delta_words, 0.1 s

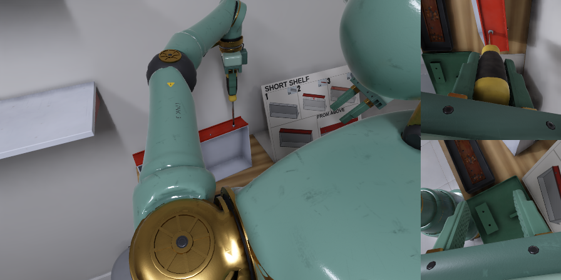R 342 428 580, -67 75 -3, -5 -1 100, 54. L 40 383 680, 2 100 -1, -6 1 100, 29. Base. Camera 1568, -5 66 75, 100 7 0

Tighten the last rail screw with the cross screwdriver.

L right 1 down 2 away 1 cw 30 close 29 B500500500
